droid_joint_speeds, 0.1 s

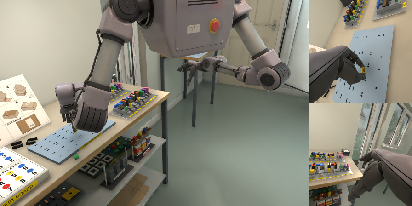R joints -46 11 139 17 -26 17, 316 -239 211, 45 38 -81, 89 -17 42, 96, tips 15 -12 123, 26 105 124, 5 106 125, -16 106 122, -40 102 103. L joints -20 29 112 26 -67 -5, 336 391 69, -22 11 -97, -94 24 24, 4, tips 12 -33 124, 21 -59 126, 5 -45 62, -12 -43 56, -28 -40 50. Torso joints 641. Base. Camera -683 526 655, 78 -44 -44, -51 -86 -3

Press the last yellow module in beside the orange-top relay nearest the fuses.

[0.01, 0.02, -0.01, -0.02, 0.00, 0.03, 0.00, 0.000, 0.000, 0.000, 0.000, 0.000, 0.000, 0.000, 0.000, 0.000, 0.000, 0.000, 0.000, 0.000, 0.000, 0.000, 0.64, 0.18, -0.65, 1.55, -0.45, -0.90, 1.00, 0.000, 0.000, 0.000, 0.000, 0.000, 0.000, 0.000, 0.000, 0.000, 0.000, 0.000, 0.000, 0.000, 0.000, 0.000, 0.000, 0.000, 0.000, 0.00]
